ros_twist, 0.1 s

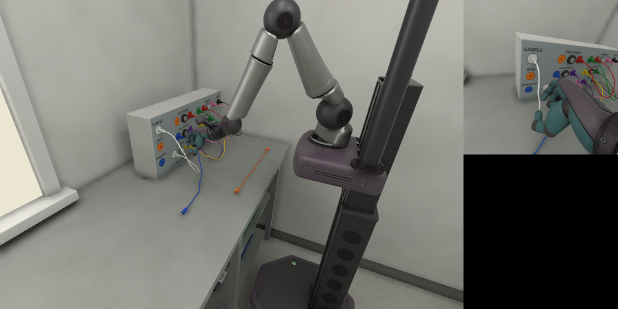R 566 135 1028, 44 26 -86, 77 -61 21, 13, tips 18 27 107, 17 67 108, 7 43 74, -10 40 66, -21 39 59. Base. Camera 74 862 1455, 34 -82 -45, -92 -40 4

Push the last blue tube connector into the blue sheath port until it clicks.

twist: {linear: {x: -0.093, y: 0.189, z: -0.081}, angular: {x: 0.08, y: 0.35, z: 1.05}}
gripper: {position: 0.013}
thumb: {thumb_x: 0.000, thumb_y: 0.000, thumb_z: 0.000}
index: {index_x: 0.000, index_y: 0.000, index_z: 0.000}
middle: {middle_x: 0.000, middle_y: 0.000, middle_z: 0.000}
ring: {ring_x: 0.000, ring_y: 0.000, ring_z: 0.000}
little: {little_x: 0.000, little_y: 0.000, little_z: 0.000}
cmd_vel: {linear: {x: 0.000, y: 0.000}, angular: {z: 0.00}}
